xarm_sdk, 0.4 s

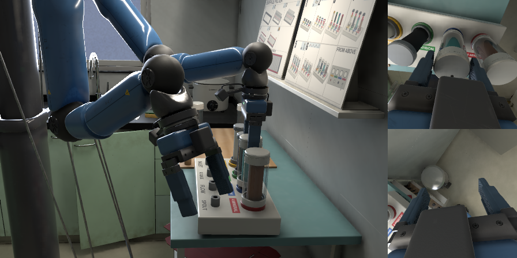R 376 -486 202, 34 -32 -88, -68 -73 0, 94. L 527 -159 188, 0 0 -100, -7 -100 0, 66. Base. Camera 310 -1028 486, 7 96 -28, 100 -7 2
right.set_servo_cartesian([376.4, -485.8, 201.7, 179.8, -28.1, -42.7])
right.set_gripper_position(850)
left.set_servo_cartesian([527.1, -158.6, 188.1, -179.7, 0.1, -3.8])
left.set_gripper_position(600)
base.move(0.0, 0.0, 0.0)

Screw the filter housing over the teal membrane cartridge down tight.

right.set_servo_cartesian([376.6, -485.9, 201.6, 179.8, -28.1, -42.7])
left.set_servo_cartesian([527.3, -158.6, 188.3, -179.8, 0.1, 46.6])
base.move(0.0, 0.2, 0.0)
